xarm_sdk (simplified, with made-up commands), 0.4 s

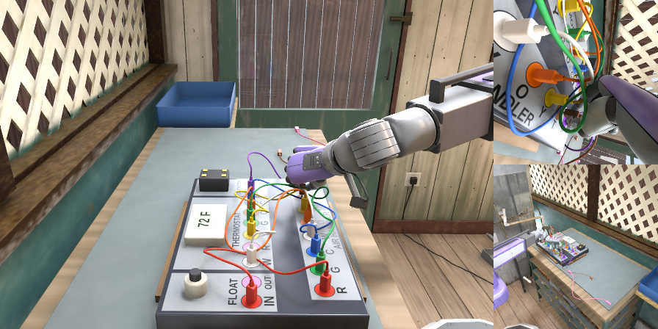R 653 72 85, -16 -70 -69, 98 -20 -2, 0, tips 15 41 123, 16 65 123, 7 34 75, -8 30 69, -17 31 61. Base. Camera 790 829 467, -2 -92 -40, -100 2 0
arm.set_servo_cartesian([653.0, 72.0, 84.9, -178.0, 46.0, 79.9])
arm.set_gripper_position(0)
arm.move_thumb(15.2, 40.8, 122.5)
arm.move_index(15.7, 64.8, 122.6)
arm.move_middle(6.7, 33.6, 74.8)
arm.move_ring(-8.1, 29.5, 69.2)
arm.move_little(-17.2, 31.2, 61.1)
base.move(0.0, 0.0, 0.0)

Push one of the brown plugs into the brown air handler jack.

arm.set_servo_cartesian([652.1, 70.0, 83.9, -178.9, 27.7, 79.4])
arm.move_thumb(15.8, 47.6, 120.2)
arm.move_index(16.6, 57.4, 121.6)
arm.move_middle(6.8, 33.6, 76.3)
arm.move_ring(-8.1, 29.5, 67.2)
arm.move_little(-16.5, 31.5, 61.9)
